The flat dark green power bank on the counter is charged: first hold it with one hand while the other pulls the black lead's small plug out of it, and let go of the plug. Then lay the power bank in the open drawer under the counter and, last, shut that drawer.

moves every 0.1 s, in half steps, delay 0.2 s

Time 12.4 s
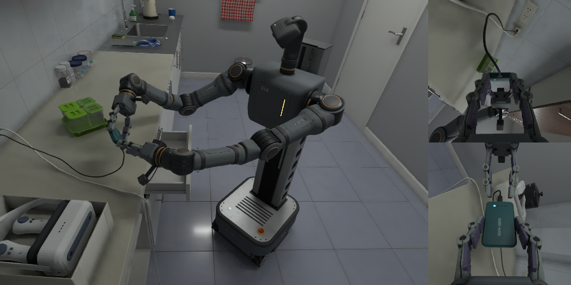C537 R422635435498540409463415463061e475656531 L433637417414519547462415464040e553637430

hold
L506496500499500501460
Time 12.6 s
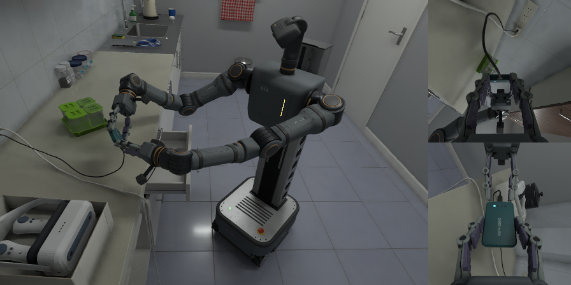C537 R422635435498540409463415463061e475656531 L432638418414519547462415464040e553634430

hold
hold
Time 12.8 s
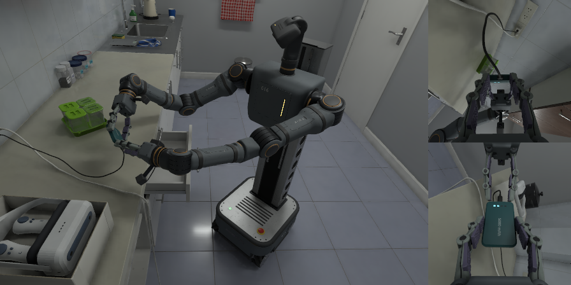C537 R421635435498540409463415463061e475656531 L432638418414519547462415464040e553634430

L506498503500500500500
hold
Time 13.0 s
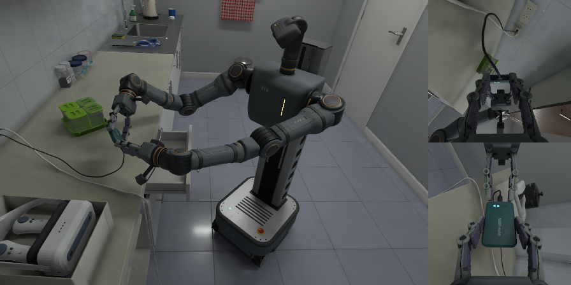C537 R422635435498540409463415463061e475656531 L432638418414518547462415464039e553634430

hold
hold
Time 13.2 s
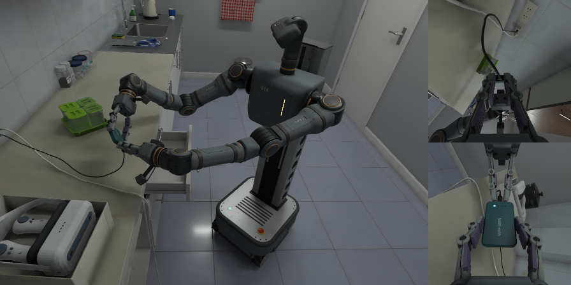C537 R422635436498540409463415463061e475656531 L432638418414518547462415464012e553634430

hold
L507496502
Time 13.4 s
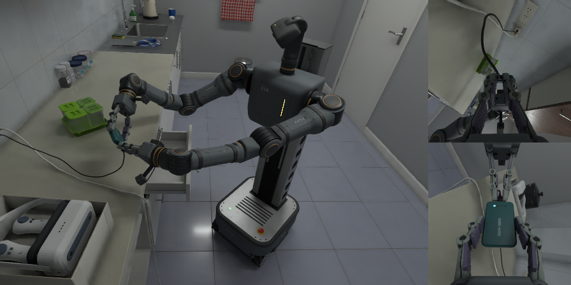C537 R422635436498541409463415463061e475656531 L432638418414518547462415464011e553634430

L509498498
L512498492
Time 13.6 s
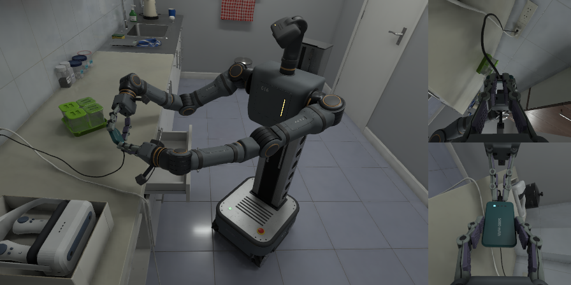C537 R422635436498541409463415463061e475656531 L432638418414518547462415464011e553634430

L516500485
L521500478
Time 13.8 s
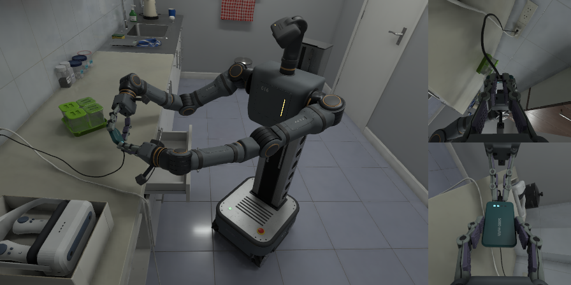C537 R422635435498540409463415463061e475656531 L432638418414518547462415464011e553634430

L524502470
L529504463
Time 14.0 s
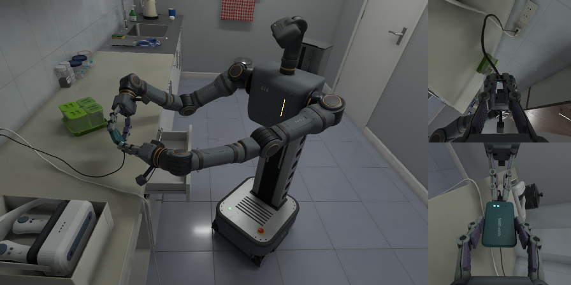C537 R422635435499540408463415463061e475656531 L432638417414518548462415464011e553633429

L529506458
L530504459
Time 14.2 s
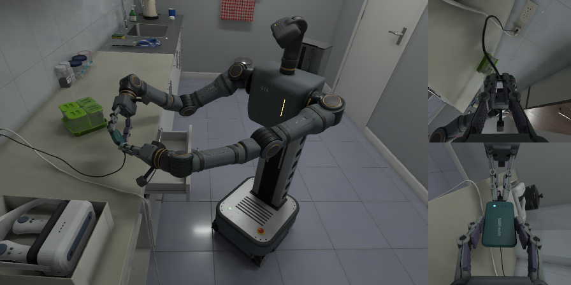C537 R423635434500540408463415463061e475657530 L433638416414518548462415464011e553634429

L522500477
L518498484
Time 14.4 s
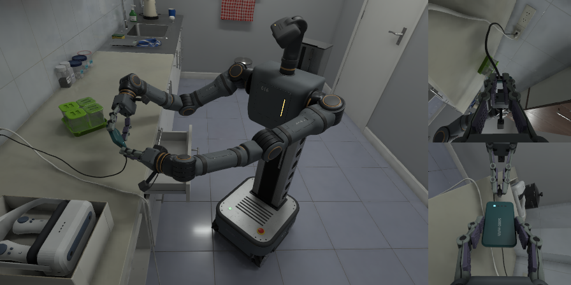C537 R422635435498540408463415463061e475656531 L436639411414518547462415464011e554635427

L513498491
hold
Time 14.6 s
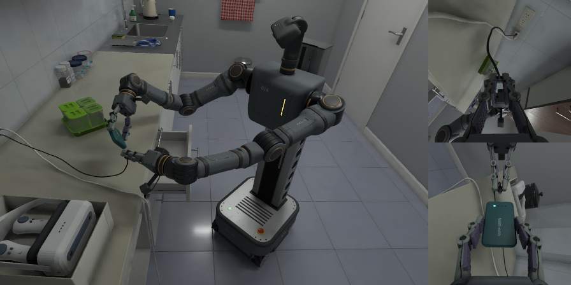C537 R422634436498540408463415463061e475656531 L437639409414519547462415464011e555635426

hold
hold
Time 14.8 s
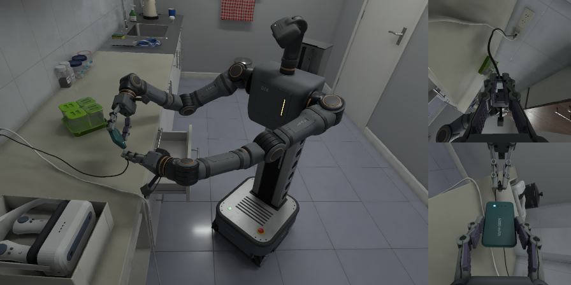C537 R422635435498540408463415463061e475656531 L437639408414519547462415464011e555635425

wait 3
L508496503
hold
hold
